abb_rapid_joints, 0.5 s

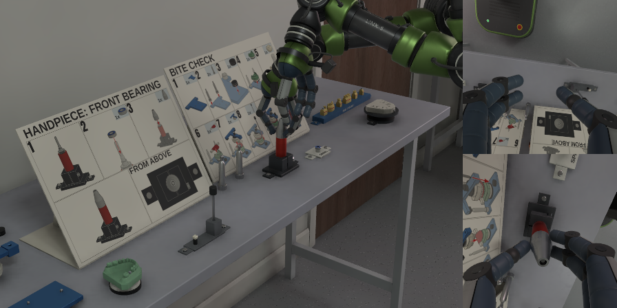R joints -48 15 72 -22 -54 -143, 455 149 110, -4 -2 -100, -95 -32 4, 23, tips 0 -21 145, 12 21 146, -12 17 146. L joints 13 -25 136 -40 -101 -109, 277 337 251, 0 0 -100, -8 100 0, 43, tips 0 30 146, 12 -30 147, -12 -29 147. Torso joints 826. Base. Camera -581 1528 817, 60 -69 -41, -76 -65 -1
T_ROB_R: MoveAbsJ [-47.9,14.6,71.8,-21.6,-54.3,-143.4], vmax, fine, tool0;
T_ROB_R: g_MoveTo 22.6;
T_ROB_R: Set_thumb [0.0,-20.8,144.6];
T_ROB_R: Set_index [11.5,20.6,146.4];
T_ROB_R: Set_middle [-11.5,17.3,145.7];
T_ROB_L: MoveAbsJ [12.6,-25.5,135.6,-40.2,-100.6,-108.9], vmax, fine, tool0;
T_ROB_L: g_MoveTo 42.8;
T_ROB_L: Set_thumb [0.0,30.4,146.0];
T_ROB_L: Set_index [11.5,-29.5,147.0];
T_ROB_L: Set_middle [-11.5,-29.5,147.0];
Set_torso [826.2];
Set_base [0.0,0.0,0.0];

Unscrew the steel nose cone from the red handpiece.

T_ROB_R: MoveAbsJ [-57.7,5.8,72.2,-67.1,-46.7,-97.2], vmax, fine, tool0;
T_ROB_R: g_MoveTo 42.7;
T_ROB_R: Set_thumb [0.0,-29.9,145.7];
T_ROB_R: Set_index [11.5,29.2,146.4];
T_ROB_R: Set_middle [-11.5,29.9,146.7];
T_ROB_L: MoveAbsJ [12.6,-25.4,135.5,-40.2,-100.6,-108.9], vmax, fine, tool0;
T_ROB_L: g_MoveTo 13.1;
T_ROB_L: Set_thumb [0.0,17.5,142.8];
T_ROB_L: Set_index [11.5,-18.1,144.9];
T_ROB_L: Set_middle [-11.5,-18.1,145.0];
Set_base [0.0,-0.1,0.0];
